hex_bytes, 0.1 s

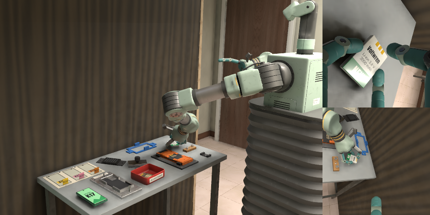R 344 258 1723, -92 32 -22, -27 -13 95, 142, tips 0 -82 147, 71 41 147, -71 41 147. L 69 615 1693, -31 64 70, -26 -77 59, 40, tips 0 24 144, 27 -12 145, -28 -12 145. Camera 648, 0 25 97, 100 -1 0

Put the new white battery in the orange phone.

80080080080080080000080080080080080080080080080080183D7CD800800800D18800800800800800800800800800
